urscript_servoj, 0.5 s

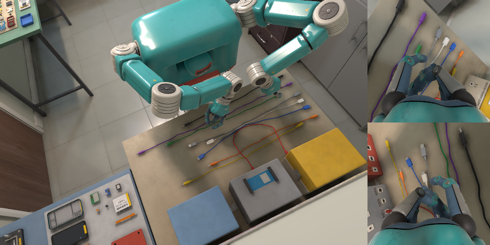R joints 108 11 -95 100 95 -99 -8, 348 -38 81, 24 -52 -82, -34 75 -57, 0, tips 0 24 79, 13 0 124, 0 -5 96, -13 0 124. L joints 105 55 -111 135 86 -92 0, 324 300 79, 8 57 -82, 11 81 58, 0, tips 0 -24 80, 13 0 123, 0 5 97, -13 0 123. Torso joints 423. Base. Camera 774 -205 1021, -46 6 -89, 36 92 -13
servoj([1.8882, 0.1920, -1.6570, 1.7416, 1.6632, -1.7224, -0.1361]) # right
rq_move(255) # right
set_thumb([0.000, 0.024, 0.079]) # right
set_index([0.013, 0.000, 0.124]) # right
set_middle([0.000, -0.005, 0.096]) # right
set_ring([-0.013, 0.000, 0.124]) # right
servoj([1.8400, 0.9608, -1.9349, 2.3625, 1.5021, -1.6018, -0.0037]) # left
rq_move(255) # left
set_thumb([0.000, -0.024, 0.080]) # left
set_index([0.013, 0.000, 0.123]) # left
set_middle([0.000, 0.005, 0.097]) # left
set_ring([-0.013, 0.000, 0.123]) # left
set_torso([0.423])
set_base([0.000, 0.000, 0.0000])

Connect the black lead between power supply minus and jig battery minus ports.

servoj([1.8235, 0.2114, -1.6581, 1.8527, 1.7901, -1.7150, 0.2285]) # right
set_thumb([0.000, 0.024, 0.085]) # right
set_middle([0.000, -0.012, 0.085]) # right
servoj([1.7624, 1.0740, -1.9839, 2.4520, 1.5542, -1.5824, 0.2811]) # left
set_thumb([0.000, -0.024, 0.085]) # left
set_index([0.014, 0.000, 0.124]) # left
set_middle([0.000, 0.012, 0.085]) # left
set_ring([-0.014, 0.000, 0.123]) # left
set_base([0.000, 0.000, 0.0005])
